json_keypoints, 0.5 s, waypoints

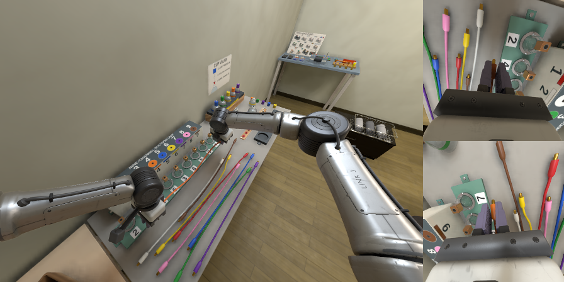R 660 -297 89, 20 -21 -96, -90 -43 -9, 12. L 442 93 88, -13 26 -96, 87 50 2, 12. Base. Camera 232 -34 606, 62 -30 -73, -43 -90 0
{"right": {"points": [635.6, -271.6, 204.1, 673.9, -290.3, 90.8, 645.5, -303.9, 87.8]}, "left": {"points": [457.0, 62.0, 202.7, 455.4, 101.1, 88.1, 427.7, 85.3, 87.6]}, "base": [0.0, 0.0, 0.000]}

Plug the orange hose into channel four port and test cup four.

{"right": {"points": [628.4, -276.8, 250.0, 640.1, -239.5, 136.1, 620.8, -244.6, 134.2]}, "left": {"points": [428.6, 114.8, 249.5, 454.4, 95.9, 133.4, 436.9, 85.2, 133.0]}}
